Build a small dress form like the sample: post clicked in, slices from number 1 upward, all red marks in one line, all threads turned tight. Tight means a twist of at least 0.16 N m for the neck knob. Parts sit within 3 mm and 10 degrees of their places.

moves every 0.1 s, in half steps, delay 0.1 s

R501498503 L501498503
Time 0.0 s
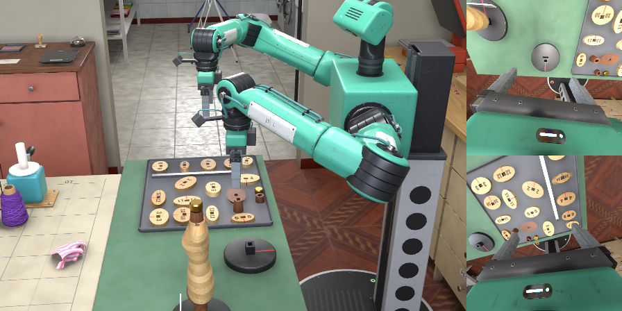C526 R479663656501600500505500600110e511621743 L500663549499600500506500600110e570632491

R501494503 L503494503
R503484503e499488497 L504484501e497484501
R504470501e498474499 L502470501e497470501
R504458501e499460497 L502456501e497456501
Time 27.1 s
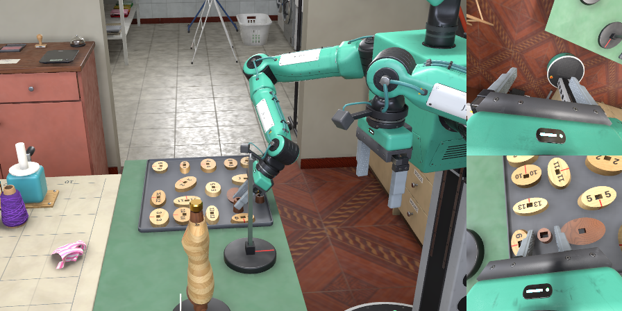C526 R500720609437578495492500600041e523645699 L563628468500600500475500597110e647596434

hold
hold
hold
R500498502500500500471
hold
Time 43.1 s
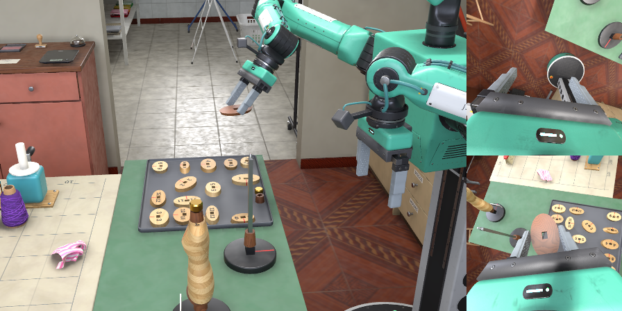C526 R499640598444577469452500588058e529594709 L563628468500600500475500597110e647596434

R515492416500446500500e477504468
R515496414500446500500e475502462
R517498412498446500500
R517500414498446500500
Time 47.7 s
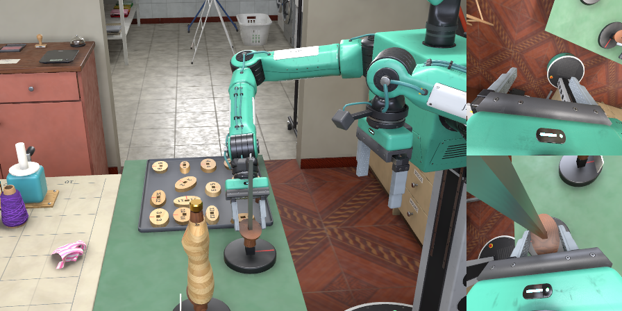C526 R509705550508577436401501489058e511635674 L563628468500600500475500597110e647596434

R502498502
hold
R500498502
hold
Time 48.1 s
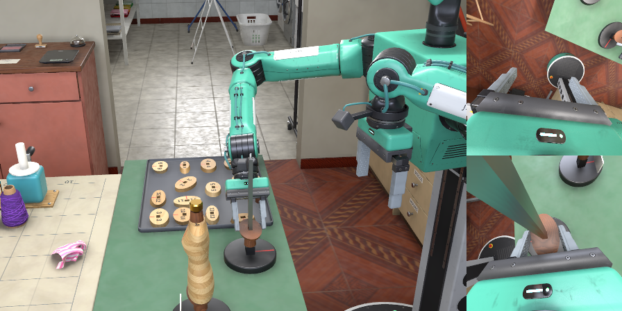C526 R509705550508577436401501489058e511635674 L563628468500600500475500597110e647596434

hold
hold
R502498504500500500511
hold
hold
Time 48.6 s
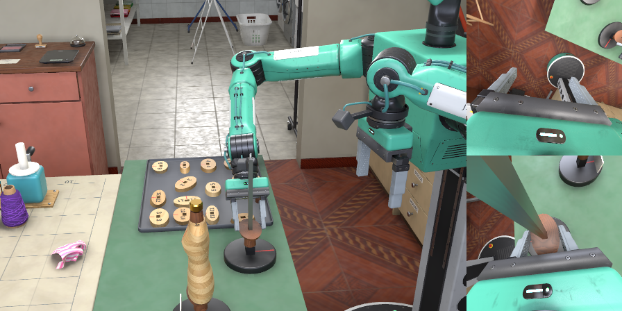C526 R509705550508577436401501489065e511635674 L563628468500600500475500597110e647596434

hold
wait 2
R498484528
R495472559498502500500
R487470589498512500500
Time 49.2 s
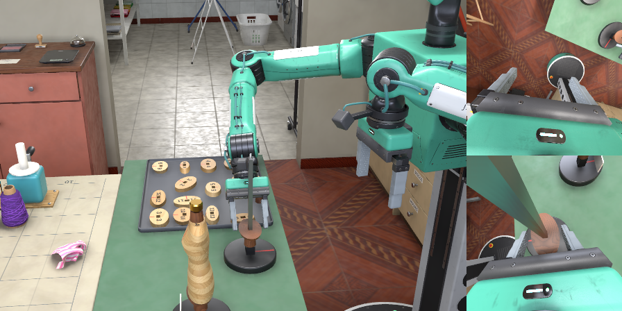C526 R509704551508577436401501489069e511635676 L563628468500600500475500597110e647596434

R485478608500524500500e532474598
R481488614500538500500
R477500612500546500500
R477508612500550500500
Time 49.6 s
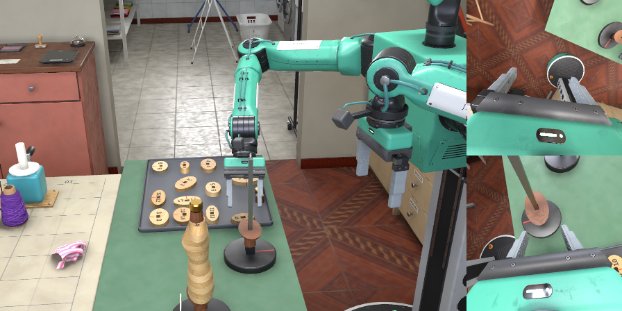C526 R505699572497576435400500505069e518630696 L563628469500600500475500597110e647596434

R475508612500552500500
R477508612500552500500
R479508612502554500500
R481508612502552502500e564506567
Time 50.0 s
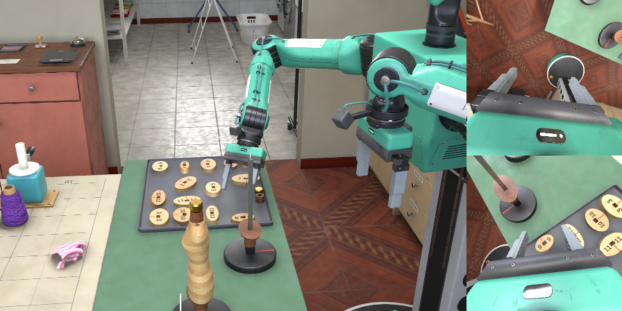C526 R500701595474576441409501541069e532634716 L563628468500600500475500597110e647596434

R483508612500552502500e563498561
R489508611500552500500
R497508609500552500500
R507508608500552500500
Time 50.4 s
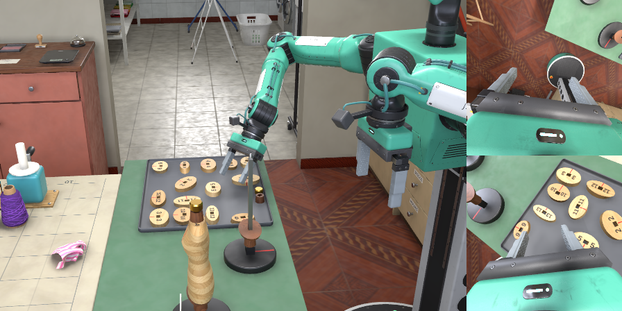C526 R496703618454577455431500572069e545634729 L563628468500600500475500597110e647595434

R517506605500552500500
R533506602500554500500
R546508594500552502500
R553524586500550500500
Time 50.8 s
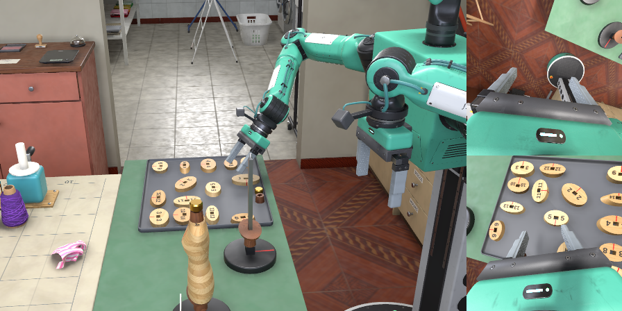C526 R500704640441577476462500593069e558633738 L563628469500600500475500597110e647595434

R548538574500544500500
R526548548502530500500
R504548522502514500500
R494532504
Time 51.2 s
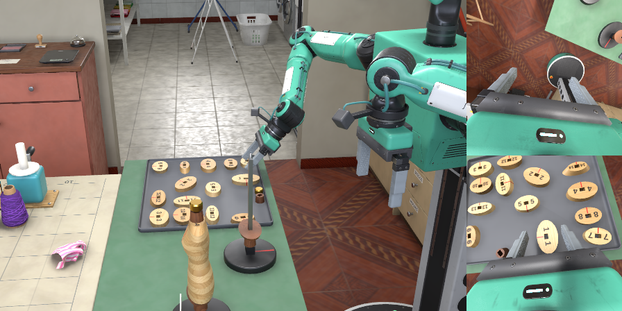C526 R508711655436576495492500600069e564633741 L563628469500600500475500597110e647595434

hold
hold
hold
hold
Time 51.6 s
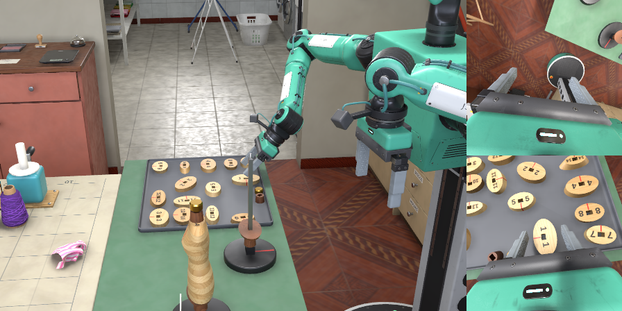C526 R507715656436577496493499600069e563635740 L563628468500600500475500597110e647595434

R498518498
R498538496500498500500e481514488
R500544498
R500536500
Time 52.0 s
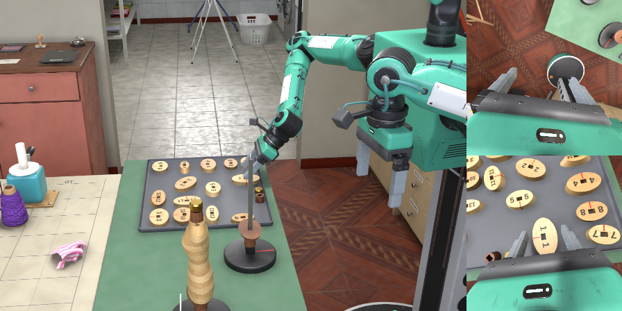C526 R507719655436577496493499600069e561637739 L563628468500600500475500597110e647595434

R502522500
hold
hold
hold
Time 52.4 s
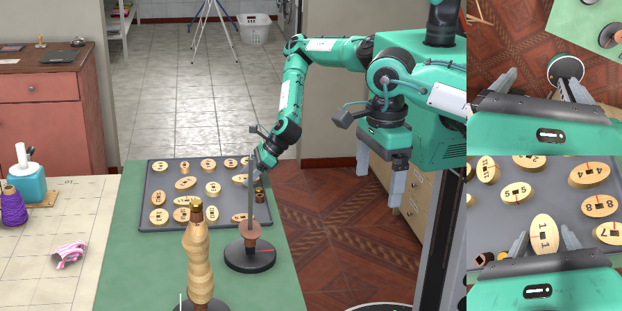C526 R507724655436577496493499600069e560639738 L563628469500600500475500597110e647596434

R502498502500500500470
hold
hold
hold
hold
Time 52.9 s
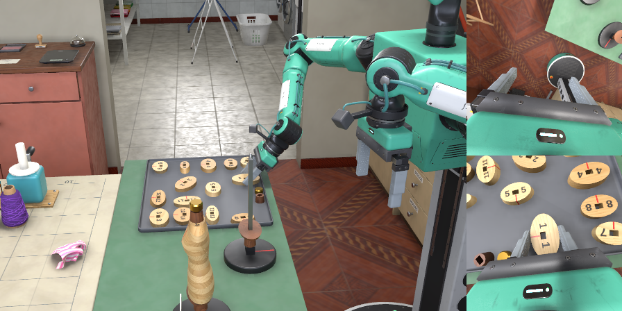C526 R507724655436577496492499600056e560639738 L563628468500600500475500597110e647596434

hold
R500466500
R499432494500498500500
R490406475500490500500
R480398454500482500500
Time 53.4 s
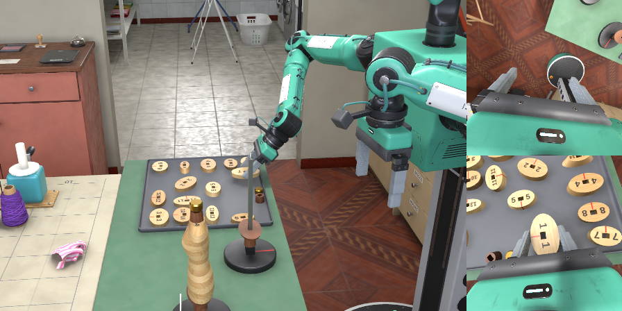C526 R506715654436577495491499600056e561636739 L563628469500600500475500597110e647595434

R468402428500472500500
R460414411498464500500e456490476
R456422403498460502500e445490468
R456422401498458502500e441486463
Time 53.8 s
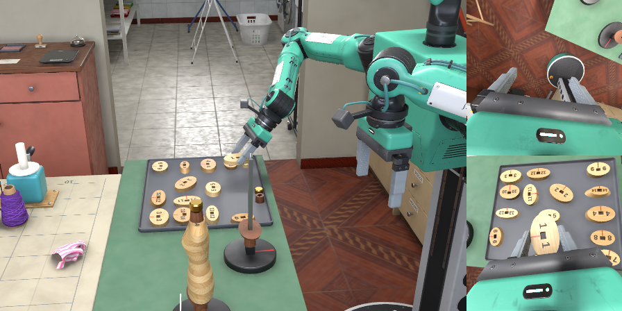C526 R499697639439577481470500595056e557633738 L563628468500600500475500597110e647595434

R458422401500458500500
R460422403500460500500
R460422401500460500500
R462424401498458502500
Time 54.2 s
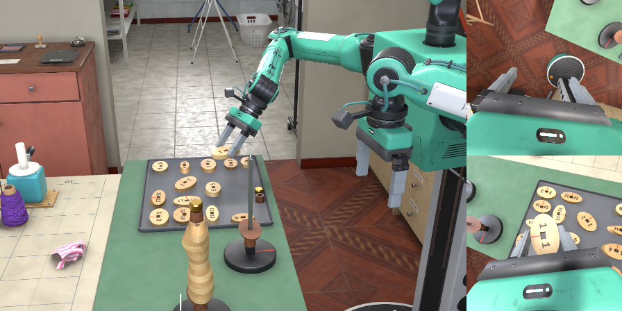C526 R490681618447577464444500583056e544630729 L563628468500600500475500597110e647595434

R468424400498458502500
R475424398498456500500e438468437
R487426395500454500500
R499428392500452502500
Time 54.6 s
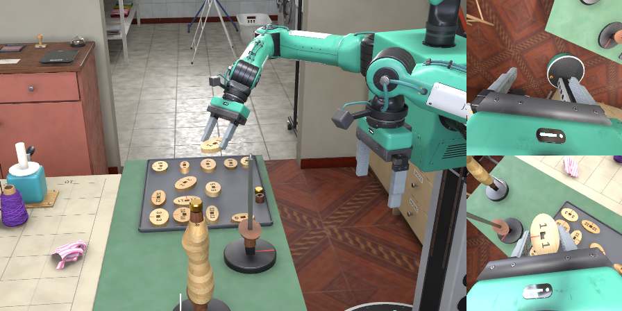C526 R483666597461577449421500561056e531625717 L563628468500600500475500597110e647596434

R515432388500450502500
R529438389500450500500
R547446392498450500500e455484414 Le496496500
R563454394498450500500e461486413 Le496496500
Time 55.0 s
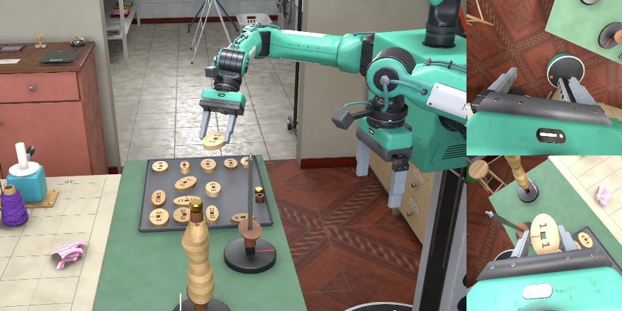C526 R487652573481577439404500529056e520619700 L563628468500600500475500597110e647596434

R578464405498454502500e467490420
R583474417500458502500
R575484437500466500500
R559488457498476500500
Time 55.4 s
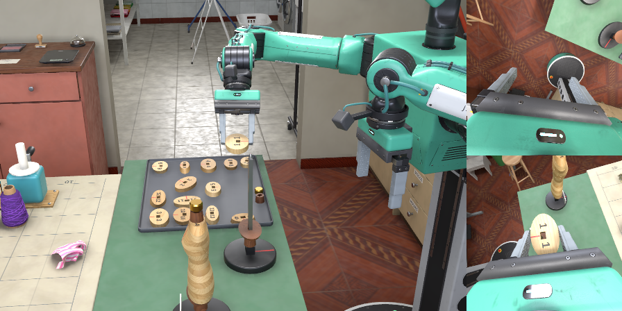C526 R503646554501577436400499497056e512617683 L563628468500600500475500597110e647596434

R534496479498488500500
R514498497
hold
hold
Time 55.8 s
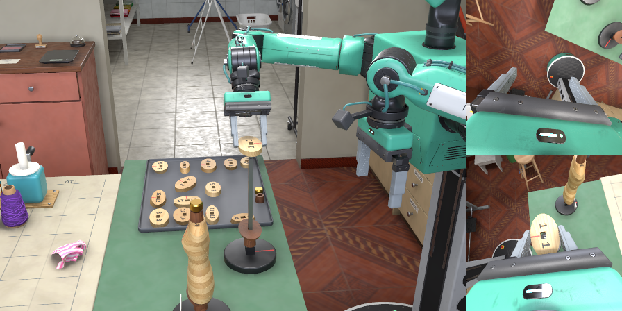C526 R508645549506576435401499490056e511617677 L563628468500600500475500597110e647596434

R500516502500498500500
R500532502
R500532504
R500520504
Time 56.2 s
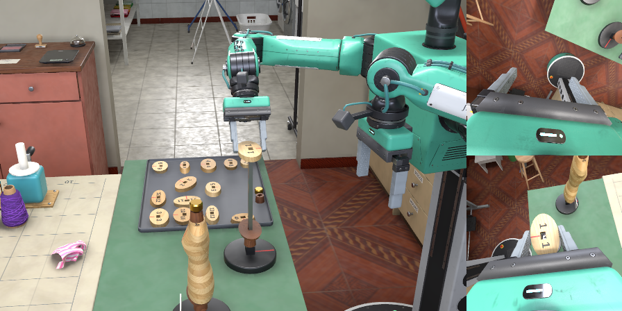C526 R508649549507576436401499489056e511619677 L563628468500600500475500597110e647596434

R502516504
R502514504
hold
hold
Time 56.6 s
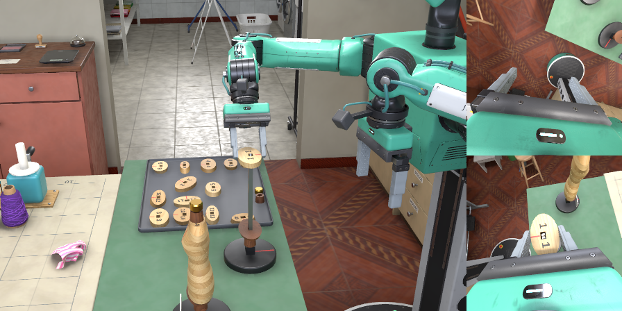C526 R508653550506576436401499489056e511622678 L563628468500600500475500597110e647596434

R502498502
hold
R502502502
R502524504
R502552504
R500580502e502538502
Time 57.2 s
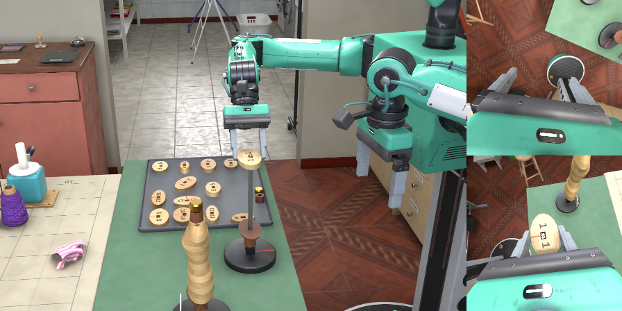C526 R508655550506576436401499489056e511623678 L563628468500600500475500597110e647596434

R500596502e504546502
R500606502e504550500
R500610504
R500606504
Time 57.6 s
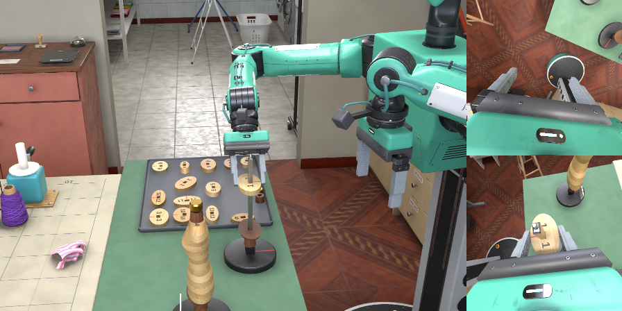C526 R508674549507576435401499489056e512632678 L563628468500600500475500597110e647596434

R500598504
R500582504
R502562502
R502544502e503516494
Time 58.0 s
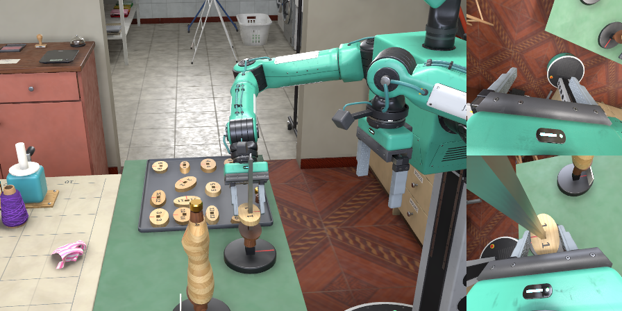C526 R508695550507576435401499489056e513643678 L563628468500600500475500597110e647597434

R500530502
R500514504
hold
hold
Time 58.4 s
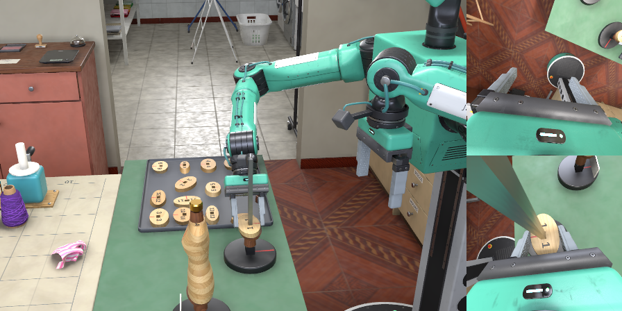C526 R508702550507576435401499489056e514646677 L563628468500600500475500597110e647596434

hold
R500498502500500500511
hold
hold
hold
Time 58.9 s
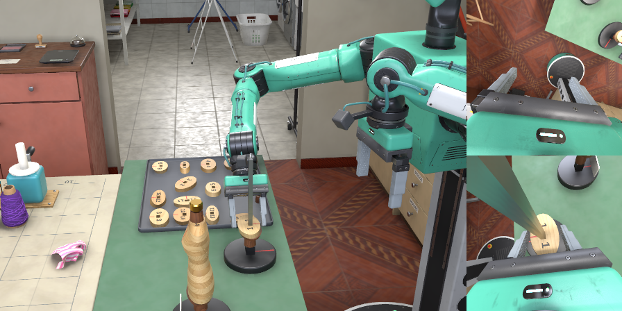C526 R508702550507576435401499489067e514646677 L563628468500600500475500597110e647596434

hold
hold
R499484532
R493470563500498500535
R478468594500492500500
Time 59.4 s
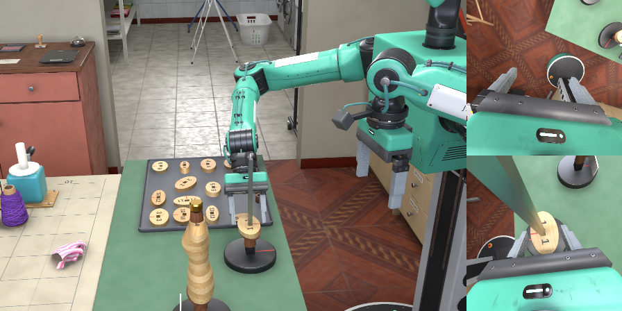C526 R508700553507576436401499489068e514646679 L563628468500600500475500597110e647596434

R467478609500484500500
R451494614500476500500
R443506613500470498500
R439512611500466498500e524504542
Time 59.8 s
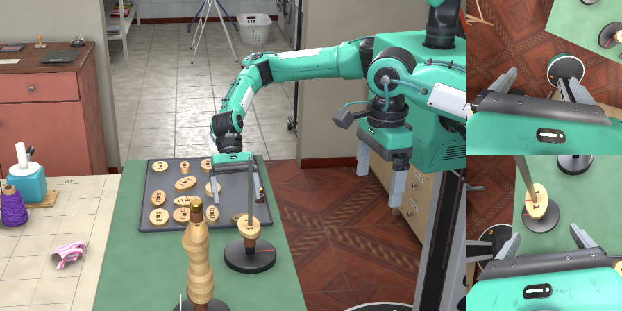C526 R500697575515576437403499476102e520643696 L563628468500600500475500597110e647596434

R439512611500466500500e516500529
R439510609500468500500e512500519
R439510611502468500500e507502509
R439510613502466502500e500502500
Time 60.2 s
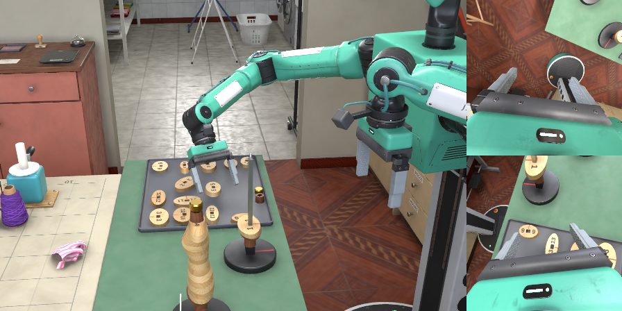C526 R486700598530576442411500454102e525643704 L563628468500600500475500597110e647596434

R439512611500466502500e493498491
R439512611500466500500
R439512611502468500500
R437512612502468502500
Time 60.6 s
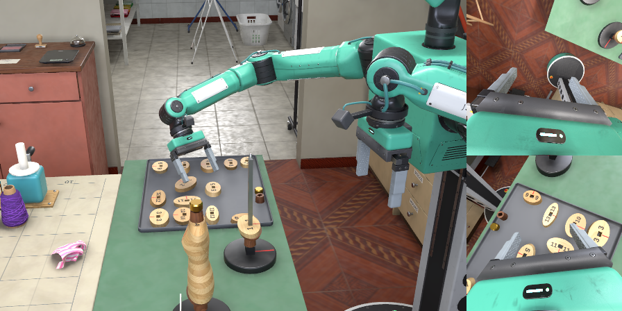C526 R473702622543576451425500434102e525643703 L563628468500600500475500597110e647596434

R437514612502466502500e469496444
R445526605502468502500e464498433
R456538592502470502500
R481550558502480502500
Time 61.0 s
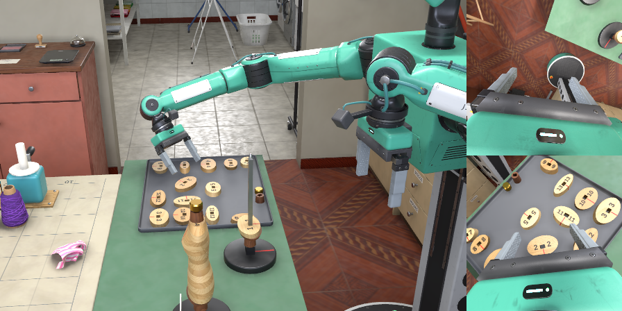C526 R461707644553576461442499419102e519643694 L563628468500600500475500597110e647596434

R502552520
R508536503504496502500
hold
R502500498
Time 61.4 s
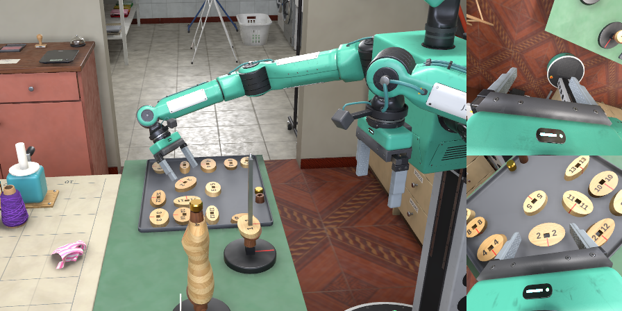C526 R460715649555576466448499415102e517647687 L563628469500600500475500597110e647596434

R502500500
hold
hold
R506518498
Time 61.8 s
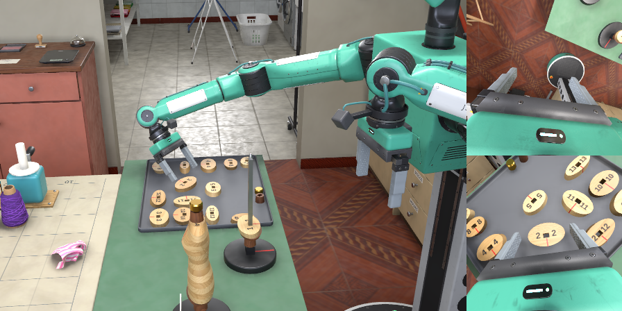C526 R459715649555577466448500415102e517647687 L563628468500600500475500597110e647596434

R508536495500498500500
R508544497
R504538500500498500500
R502522500
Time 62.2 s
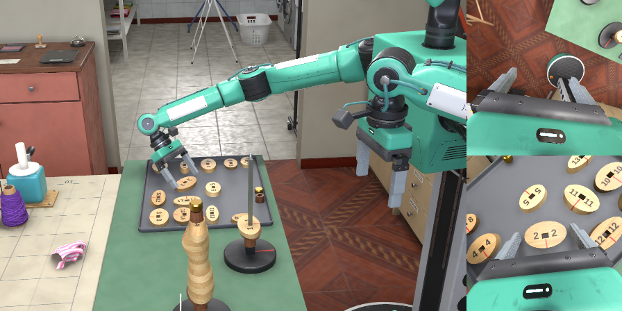C526 R460723648555576467449500414102e517650684 L563628468500600500475500597110e647596434

hold
hold
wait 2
R502498502500500500471
hold
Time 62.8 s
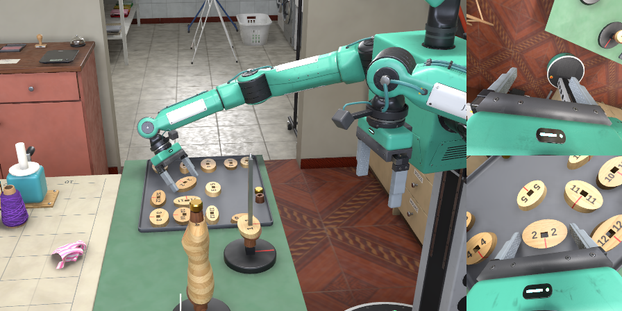C526 R460725648555577467449500414102e517652681 L563628468500600500475500597110e647596434

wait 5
R504498500
hold
hold
hold
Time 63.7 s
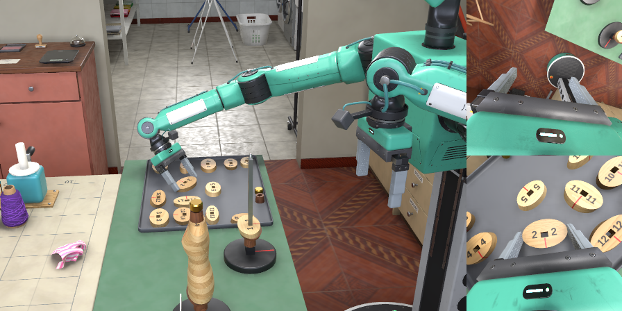C526 R460725648555576467449500414091e517652681 L563628468500600500475500597110e647596434

R504466500
R506434496500504500500e501466536
R506406477500514500500e506454552
R506400453498526500500e510462551
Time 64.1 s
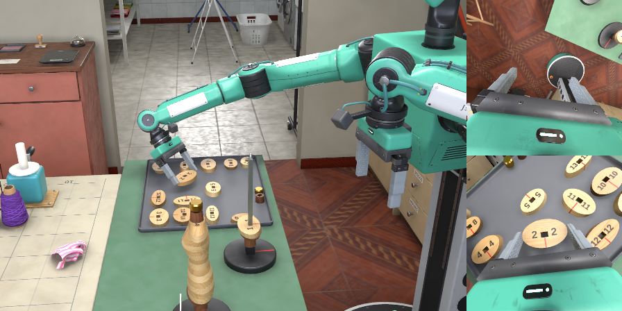C526 R460716647555577466447500415091e517648686 L563628468500600500475500597110e647596434

R506408425498538500500e512470545
R506422407498548500500
R508430399498552498500
R506432399498554498500
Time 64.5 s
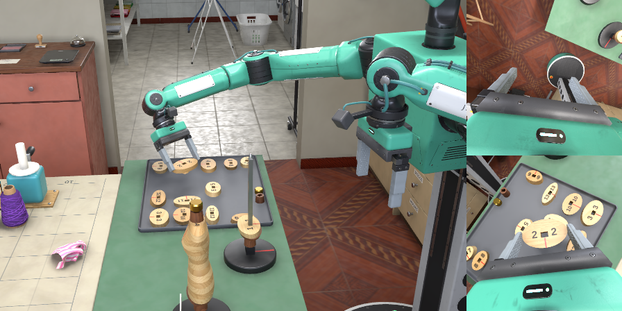C526 R461699631542577452425500433091e521641697 L563628468500600500475500597110e647596434

R506434401498554500500e508480521
R506434401498554500500e503476514
R506434401498554500500e499474506
R504436403498554500500e494472499
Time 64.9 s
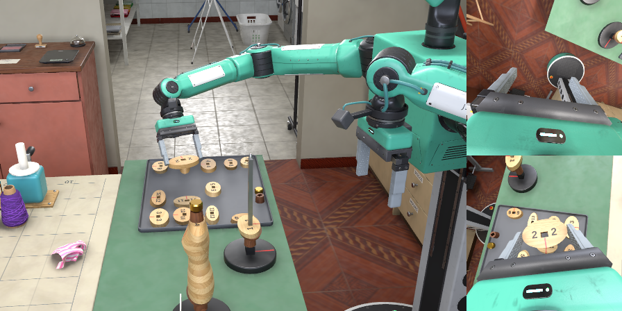C526 R462685610522577440406500466091e523637703 L563628469500600500475500597110e647596434

R504436405498552500500
R508438407498552500500
R513440413500552500500
R517442416500554500500
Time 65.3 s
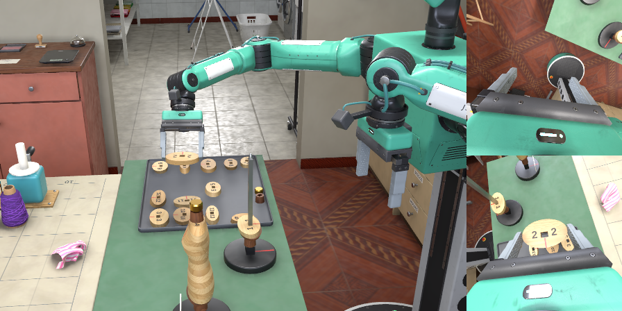C526 R463673591498577436400500504091e521631702 L563628468500600500475500597110e647596434

R521442420498554500500
R526444424498554500500e476446454
R532448429500552500500e475444446
R539452435500552500500e475450436
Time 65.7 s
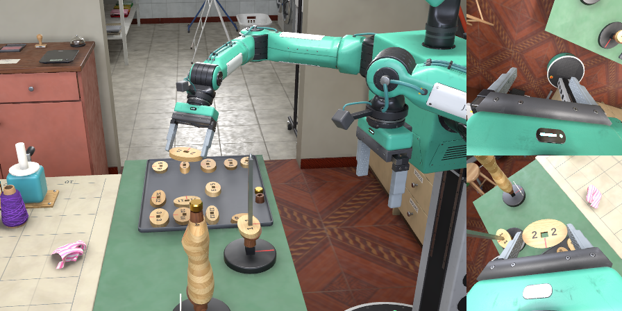C526 R468661574473577441409500541091e517621695 L563628468500600500475500597110e647596434

R543458442500554500500e476458430
R548458446498554500500e477460422
R556462451498554500500e481458415
R565464456500554498500e482462407
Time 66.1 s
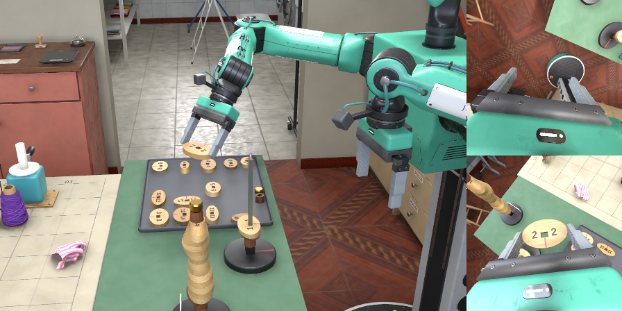C526 R477653562453576456430499572091e512611681 L563628468500600500475500597110e647596434

R575468462500554498500e486464401
R580472469500554500500e491464398
R586480477500552500500e497466398
R587484483500548500500e502474402
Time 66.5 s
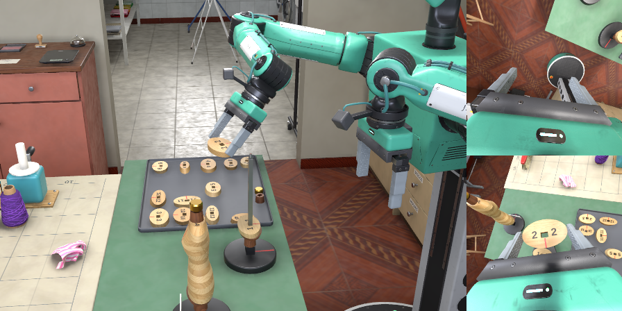C526 R492647554440577477463499593091e510602661 L563628468500600500475500597110e647596434

R579488489500540500500e505480415
R564494497500530500500e506488433
R536496501500518500500
hold
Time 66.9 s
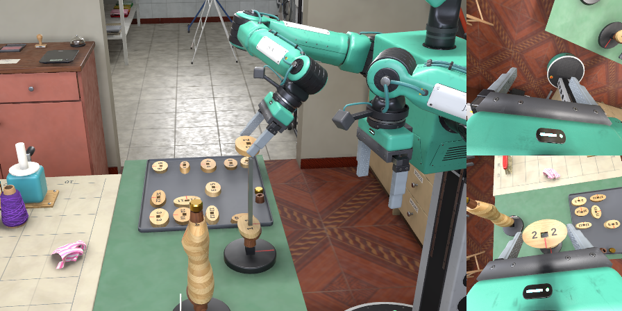C526 R507645551436576493488499599091e511598644 L563628468500600500475500597110e647596434

R500498504
hold
hold
hold
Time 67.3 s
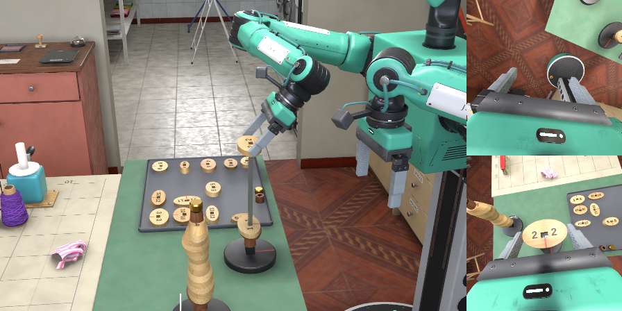C526 R507645551436576494490499599091e511597642 L563628468500600500475500597110e647596434

R502516502
R502532502
R502532504
R502522504
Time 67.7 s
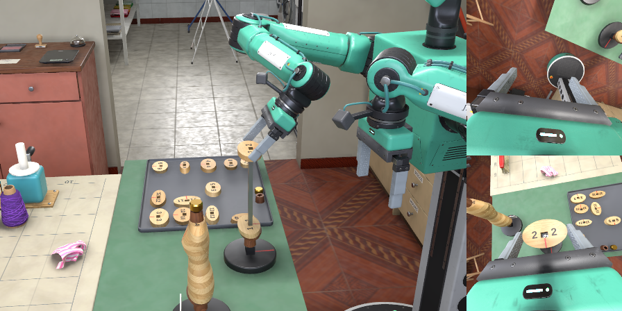C526 R507649551436576494490499599091e510599642 L563628468500600500475500597110e647596434

R502514502
R502512502
R502508502
hold
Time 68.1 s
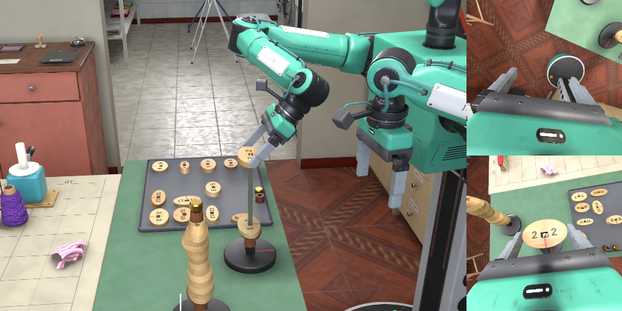C526 R507653551436576494489499599091e510602642 L563628468500600500475500597110e647596434

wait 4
R500498504
hold
hold
hold
R502524504
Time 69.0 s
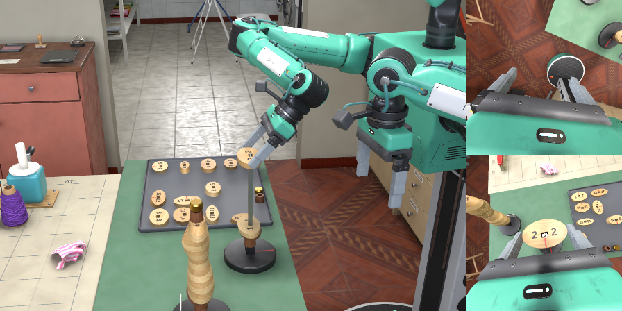C526 R507653551436576494489499599091e510602642 L563628468500600500475500597110e647596434

R502554504e496524496
R502582504
R500594502
R502606502e495560488
